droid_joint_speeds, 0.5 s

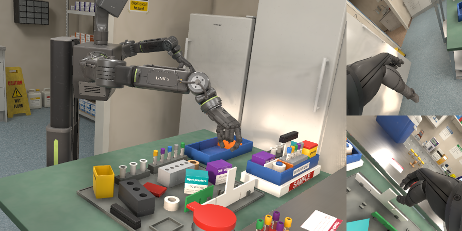R joints 112 72 -115 61 78 -52 30, 567 -636 197, 8 -5 -100, 82 -57 9, 22, tips 12 22 104, 20 56 105, 5 57 105, -8 34 55, -18 33 50. L joints 130 87 -114 122 78 -72 37, 456 358 230, 0 0 -100, -100 0 0, 81, tips 13 10 103, 18 -89 104, 3 -90 105, -11 -90 102, -24 -88 86. Torso joints 725. Base. Camera 384 -1642 552, 1 96 -27, 100 1 9

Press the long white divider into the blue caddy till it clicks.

[-0.38, -0.09, -0.17, -0.23, 0.16, 0.43, 0.16, 0.73, 0.000, 0.000, 0.000, 0.000, 0.000, 0.000, 0.000, 0.000, 0.000, 0.000, 0.000, 0.000, 0.000, 0.000, 0.000, 0.00, 0.00, 0.00, 0.00, 0.00, 0.00, 0.00, 0.00, 0.000, 0.000, 0.000, 0.000, 0.000, 0.000, 0.000, 0.000, 0.000, 0.000, 0.000, 0.000, 0.000, 0.000, 0.000, 0.001, 0.000, 0.000, 0.000]
